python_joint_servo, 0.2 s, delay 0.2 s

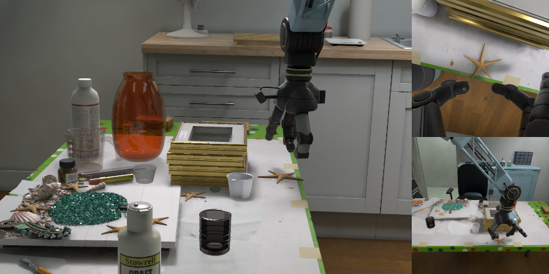R joints 9 57 -17 82 21 44 -2, 794 -270 60, 0 0 -100, 84 -54 0, 44, tips 0 -34 158, 30 125 157, 0 33 160, -30 125 157. Torso joints 507. Camera -233 929 471, 72 -65 -23, -66 -75 2
arm.servo_j([0.166, 0.989, -0.299, 1.427, 0.361, 0.775, -0.028])
arm.gripper.move(0.044)
arm.move_thumb(0.000, -0.034, 0.158)
arm.move_index(0.030, 0.125, 0.157)
arm.move_middle(0.000, 0.033, 0.160)
arm.move_ring(-0.030, 0.125, 0.157)
torso.move(0.507)

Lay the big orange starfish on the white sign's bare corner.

arm.servo_j([0.167, 0.996, -0.296, 1.427, 0.362, 0.766, -0.030])
arm.move_middle(0.000, 0.033, 0.159)
